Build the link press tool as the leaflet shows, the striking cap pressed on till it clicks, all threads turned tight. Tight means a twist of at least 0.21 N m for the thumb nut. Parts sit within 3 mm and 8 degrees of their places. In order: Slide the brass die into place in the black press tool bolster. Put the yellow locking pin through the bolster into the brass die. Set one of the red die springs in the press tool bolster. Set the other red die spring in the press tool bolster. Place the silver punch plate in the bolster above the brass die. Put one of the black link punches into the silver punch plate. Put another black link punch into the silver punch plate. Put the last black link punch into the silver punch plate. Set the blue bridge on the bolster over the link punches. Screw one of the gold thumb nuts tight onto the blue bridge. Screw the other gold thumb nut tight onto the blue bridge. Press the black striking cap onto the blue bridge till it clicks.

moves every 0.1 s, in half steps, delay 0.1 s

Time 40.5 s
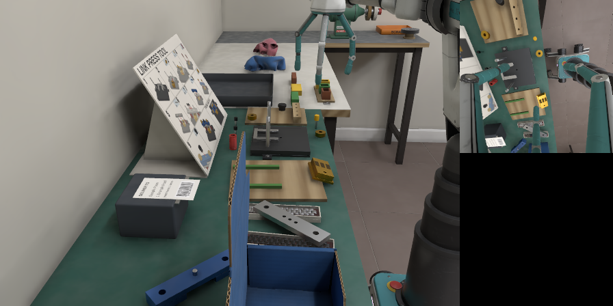C525 R557570510495600501573504432123t500433700i559534700m441534700e574523593

R501534441502474511500t500511500i490495500m510495500e471476476
R503536440502474511500t500511500i490494500m510494500e464486468
R503534440502474511500t500511500i490494500m510494500e459498462
R503536440502474511500t500511500i490494500m510494500e457504458
R503536440504472511500t500503500i498498500m502498500
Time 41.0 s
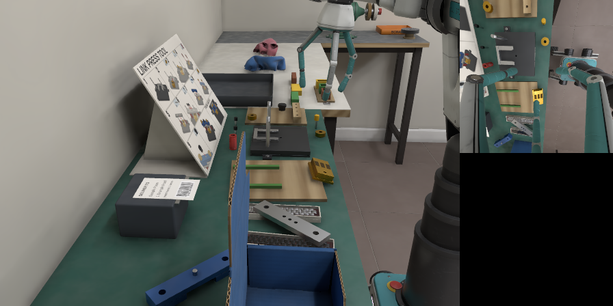C525 R556577499487599501583511446089t500450700i544526700m456526700e564519585

R503536440504472511500t500511498i487492498m513492498
R503534440504474511500t500502500i498499500m502499500
R503536440504474511500t500503500i496498500m504498500
R503536440504474511500i502501501m498501501
R503536440506474512500t500501500
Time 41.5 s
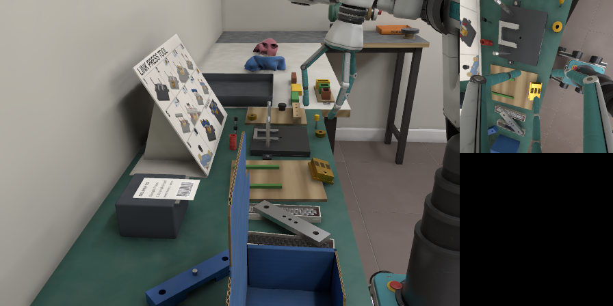C525 R556585486480598501591520464075t500455699i538522700m462522700e552521571

R501534438506474512500
R503536440506474512500
R503536440507474510500
R503536440507474510500
R503536440509476512500
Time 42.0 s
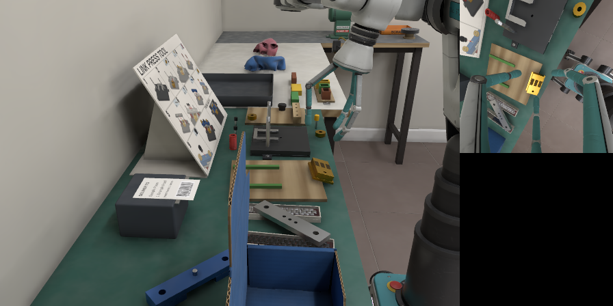C525 R555594473471596502594529485076t500456699i539522700m461522700e543523554

R503536445507478510500
R502536454506480509500
R501536466505486506500e487512460
R500538480502490504500e497514478
R501534488
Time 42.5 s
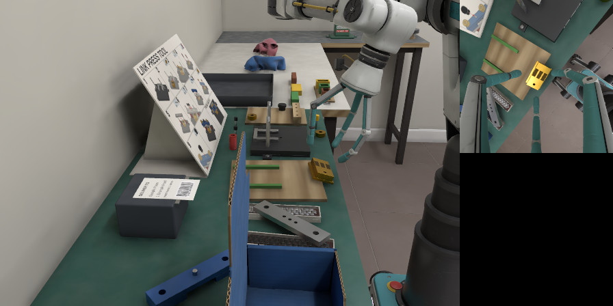C525 R554601465466594502594535496076t500456699i539522700m461522700e538526541

R504528495
R504518498500500500500
hold
R501502498
hold
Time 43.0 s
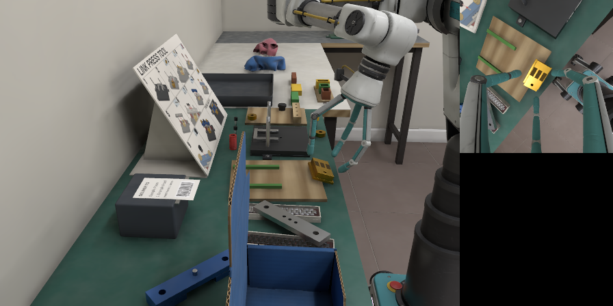C525 R555605465465594502594535497076t500456699i539522700m461522700e538528541

R501500498
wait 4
R500510497
R498520499500498497500
R498528499
R498530499
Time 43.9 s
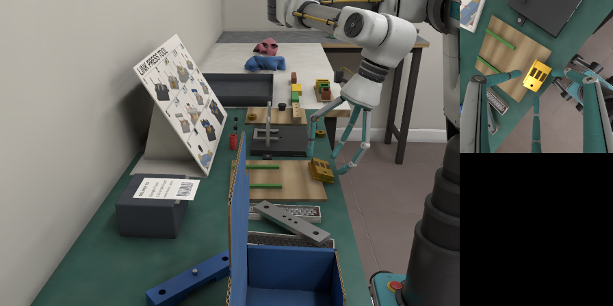C525 R554608465466594502594534497076t500456699i539522700m461522700e538530542

R500530497
R502528497
R501520498
hold
hold
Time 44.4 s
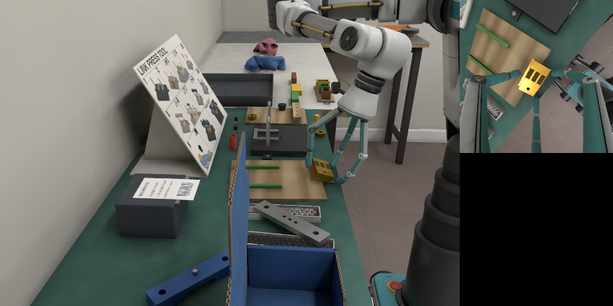C525 R554613465467594501594533498076t500456699i539522700m461522700e538534542

R502498497
hold
hold
Rt500506500i495497500m505497500
Rt500511500i490495500m510495500
Rt500512500i489494500m511494500
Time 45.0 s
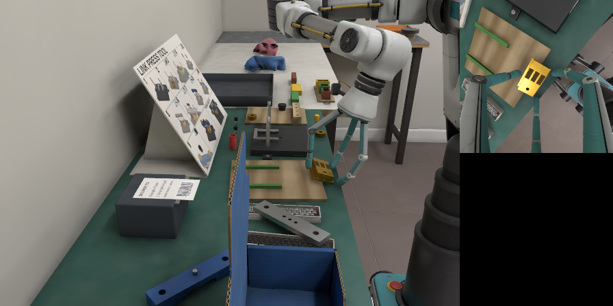C525 R554614465467594501594533498069t500460699i536521700m464521700e538534542

Rt500512500i489494500m511494500
Rt500503499i496497498m505497498
Rt500511497i487490496m515490496
Rt500520494i478485492m525484491
Rt500523494i476483492m528482491
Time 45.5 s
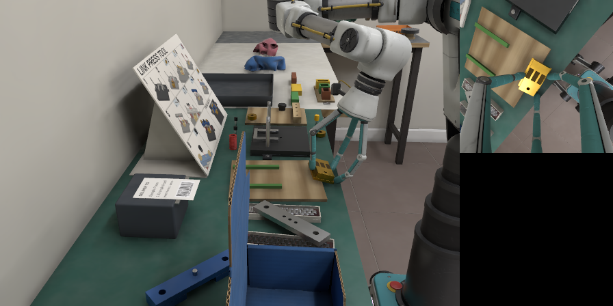C525 R554614465467594501594533498051t500466699i523517698m472518700e538534542

R502486501i486489495m527480490
R502466501501498498500t500523494i493490497m525478490
R498444509504492498500i495489497
R494426521506480495500t500523494i497486497m503483498
R494424535509470494500i496486497m501482498
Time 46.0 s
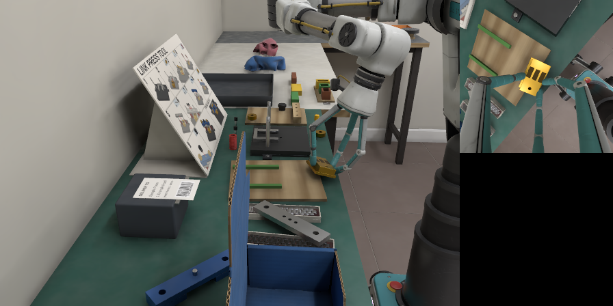C525 R554608466468595501595532500034t500467699i511514696m487516696e539529545

R491442548512462491500t500522494i497485496m501481497e532448584
R491464553512456491500t500521494i499484497m503480496e539462591
R487482555512454491500e545476593
R487488555510454490500i502484497m503481496e550486590
R487490555510454490500t500523494i503485498m502481497e553490587
